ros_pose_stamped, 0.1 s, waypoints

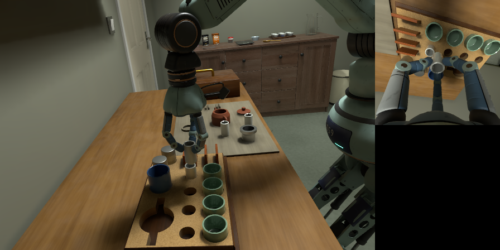R 541 247 142, 1 0 -100, 35 94 0, 23, tips 0 -20 146, 17 10 146, -17 10 146. Base. Camera 520 782 437, 3 -91 -41, -99 1 -11
pose: {position: {x: 0.5414, y: 0.2475, z: 0.1421}, orientation: {x: 0.175, y: 0.984, z: -0.001, w: 0.005}}
gripper: {position: 0.0233}
thumb: {thumb_x: 0.0000, thumb_y: -0.0195, thumb_z: 0.1458}
index: {index_x: 0.0170, index_y: 0.0098, index_z: 0.1458}
middle: {middle_x: -0.0171, middle_y: 0.0098, middle_z: 0.1457}
base: {forward: 0.0000, left: 0.0000, turn_left: 0.000}

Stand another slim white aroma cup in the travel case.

pose: {position: {x: 0.5518, y: 0.2854, z: 0.1001}, orientation: {x: 0.173, y: 0.985, z: 0.002, w: 0.007}}
gripper: {position: 0.0094}
thumb: {thumb_x: 0.0000, thumb_y: -0.0133, thumb_z: 0.1430}
index: {index_x: 0.0082, index_y: 0.0047, index_z: 0.1418}
middle: {middle_x: -0.0081, middle_y: 0.0050, middle_z: 0.1415}
base: {forward: -0.0006, left: 0.0001, turn_left: 0.000}
